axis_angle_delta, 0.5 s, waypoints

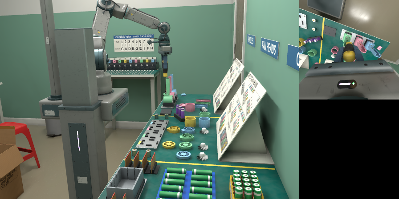R 419 -289 1054, 0 2 -100, 92 40 1, 31. Base. Camera -1286 -548 1285, 95 20 -24, 20 -98 -4

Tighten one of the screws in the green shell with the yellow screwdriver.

position: -0.1 -0.1 0.6; rotation: -0.01 0.00 1.00 24.7; gripper: 0.0
base: 0.0 0.0 0.0
